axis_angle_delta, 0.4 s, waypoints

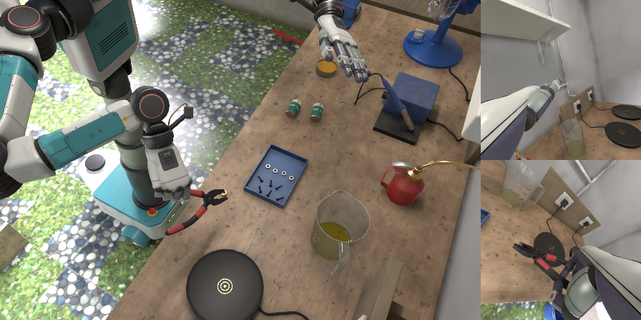R 470 -300 154, -11 -14 -98, 86 -51 -2, 0, tips 22 37 104, 18 60 105, 7 33 70, -8 29 64, -17 31 56. L 660 21 336, 4 -65 -76, -76 48 -44, 26, tips 55 -104 74, 26 -140 93, 4 -150 97, -18 -141 93, -40 -121 80. Camera 805 -609 905, -27 51 -82, 88 48 1

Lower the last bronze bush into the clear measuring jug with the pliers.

right position: -0.7 -0.1 -0.7; rotation: 0.53 0.84 -0.13 3.4; gripper: 0.0; thumb: 0.0 1.7 -1.1; index: 0.4 -1.6 -1.1; middle: 0.0 0.0 0.0; ring: 0.0 0.0 -0.1; little: 0.0 0.0 0.1
left position: -0.1 -0.2 0.0; rotation: -0.19 -0.08 -0.98 0.2; gripper: 2.6; thumb: 0.1 0.1 0.1; index: 0.0 0.0 0.0; middle: 0.0 -0.1 -0.1; ring: 0.0 0.0 0.0; little: 0.0 0.1 0.0
